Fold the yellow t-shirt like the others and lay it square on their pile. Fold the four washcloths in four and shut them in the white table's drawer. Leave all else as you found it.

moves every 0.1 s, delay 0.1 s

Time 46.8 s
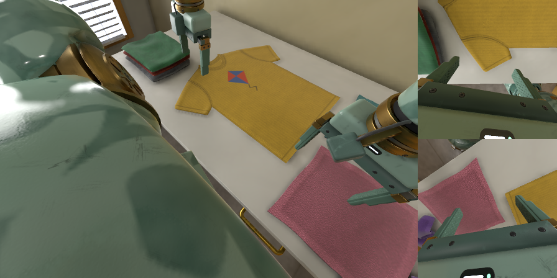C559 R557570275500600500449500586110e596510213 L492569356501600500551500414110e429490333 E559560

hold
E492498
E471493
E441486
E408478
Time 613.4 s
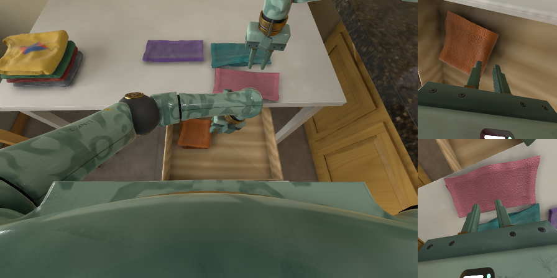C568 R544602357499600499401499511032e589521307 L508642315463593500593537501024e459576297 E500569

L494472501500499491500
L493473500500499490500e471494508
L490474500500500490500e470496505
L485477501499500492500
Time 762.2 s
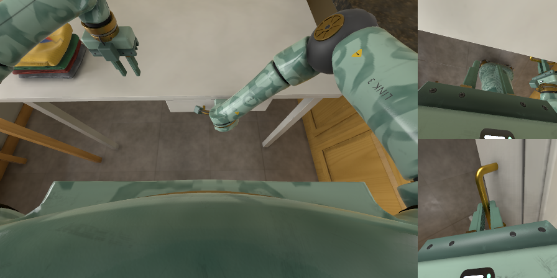C568 R514650341499583556499444583012e558547311 L442595342500600500600500501032e393552291 E500569

R502500506
R502500507
R502500508
R502500508502501500500
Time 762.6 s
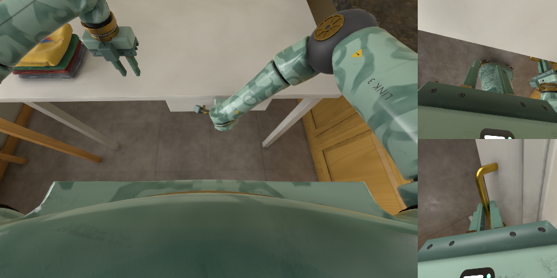C568 R514650342499583556499444583012e558547311 L442595342500600501600500501032e393552291 E500569

R502500508
R502500507
R502500507
R503500507
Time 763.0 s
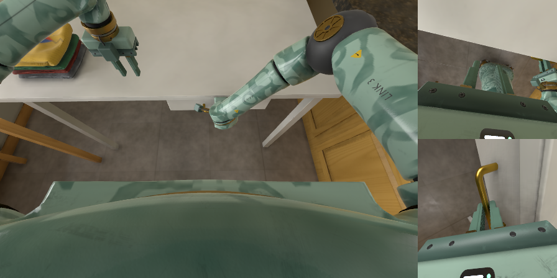C568 R514650343499582557499443582012e558547311 L442595342500600500600500501032e393552291 E500569

R503500508
R503500508
R503500508
R503500508
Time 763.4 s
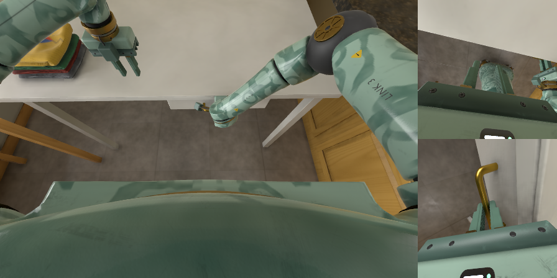C568 R514650345499582557499443582012e558547311 L442595342500600500600500501032e393552291 E500569

R503500508502502500500
R503500507
R503500507
R503500508e505505499
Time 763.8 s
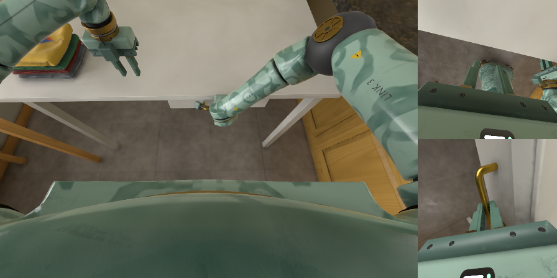C568 R514650346499582558499442582012e558547311 L442595342500600501600500501032e393552291 E500569

R503500509e508507499
Re507506499
hold
hold
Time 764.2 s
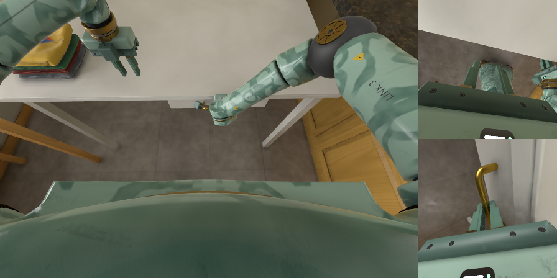C568 R514650346500582557499443582012e560549311 L442595342500600501600500501032e393552291 E500569

hold
R500500500500500500500
hold
hold
hold
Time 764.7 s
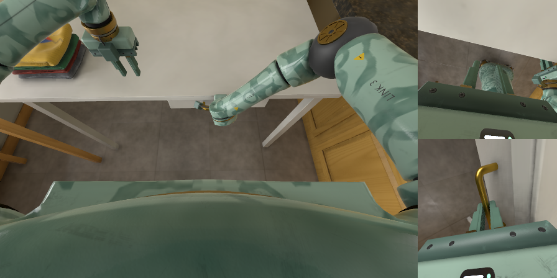C568 R514650346500582557499443582012e560549310 L442595342500600500600500501032e393552291 E500569

R500499499
hold
hold
hold
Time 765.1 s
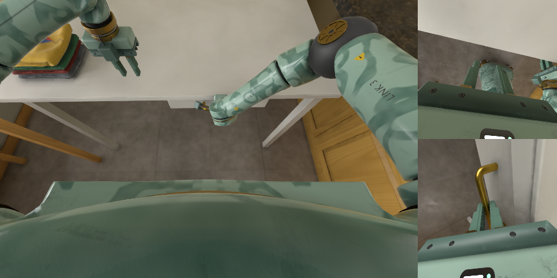C568 R514650346500582557499443582012e560549310 L442596342500600500600500501032e393552290 E500569

R500499499500500500518
hold
hold
hold
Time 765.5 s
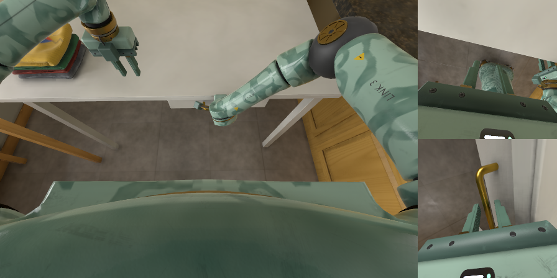C568 R514650346500582557499443582030e560549310 L442595342500600500600500501032e393552291 E500569

hold
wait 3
R502495501502502501500
R503489500
R503482493
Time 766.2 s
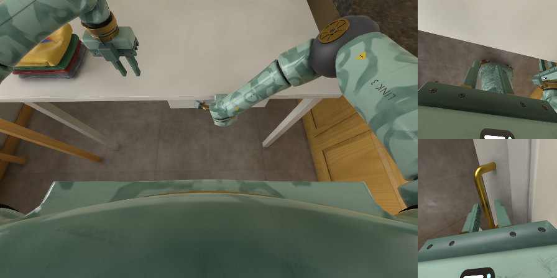C568 R515648346500581558501442581030e561548310 L442595342500600500600500501032e393552291 E500569

R502478485
R500476481499500500500
R500476480498500500500
R501476481496500499500
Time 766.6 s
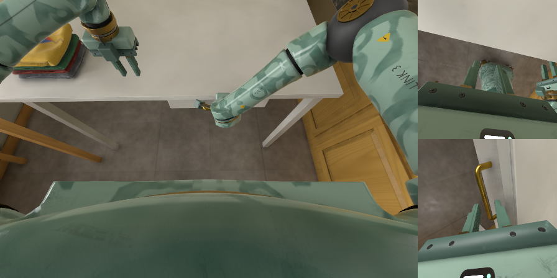C568 R515638338499582557501443582030e563539312 L442595342500600500600500501032e393552291 E500569

R502475483495498498500
R505475485494494497500
R510475487493490495500
R516477489493489495500e515468497
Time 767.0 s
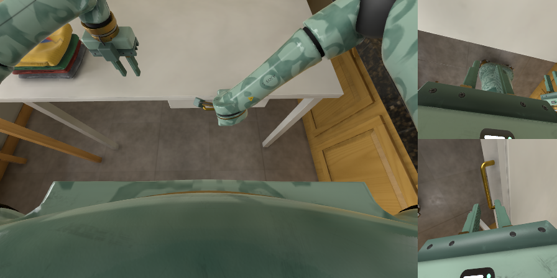C568 R518627332499586550491450586030e567527312 L442596342500600500600500501032e393552291 E500569

R520479490493489495500
R522481491494490495500e522475494
R524482493494491495500e532484492
R525483494494491495500e537491491
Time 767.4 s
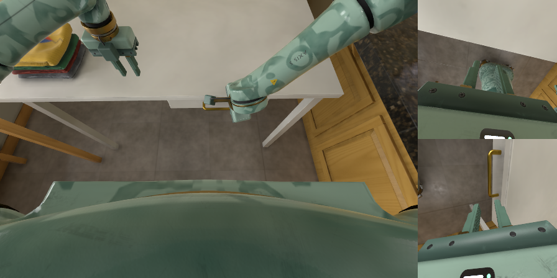C568 R527619328498591542475459588030e578517309 L442596342500600500600500501032e393552291 E500569

R526483494494491495500e539493489
R526484495494490495500e539495487
R525483497494490495500e538495485
R525485496494487495500e536499484
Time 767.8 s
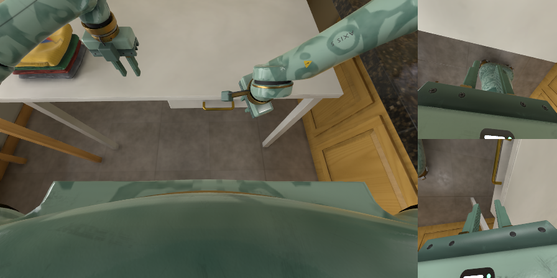C568 R538612326499594534460469586030e594515304 L442596342500600500600500501032e393552291 E500569

R525485497494485496500e538500481
R526485498495484496500e537501479
R527485498495483496500e533502478
R527486497494483496500e532503477
